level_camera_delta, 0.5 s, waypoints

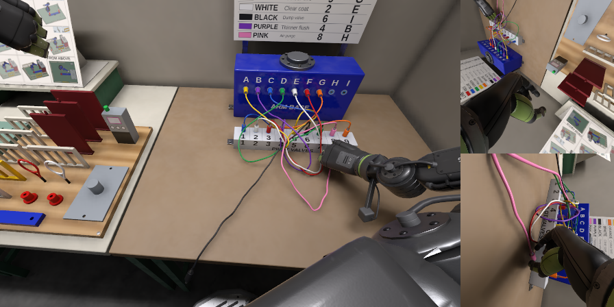R 310 489 399, 35 70 63, -88 0 48, 14, tips 15 26 124, 15 67 125, 7 43 74, -10 40 66, -21 39 59. L -405 173 439, -37 59 72, -84 -54 2, 14, tips 15 -26 124, 15 -68 126, 6 -43 74, -10 -40 66, -21 -39 60. Base. Head -26 49. Camera 505, 0 75 66, 100 0 0

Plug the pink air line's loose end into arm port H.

R500510500500500500501t500500500i500500500m500501500r500500500l500500500 L500500500500500500501t501501500i500500500m500500499r500500500l500500500 B500500500 E501500
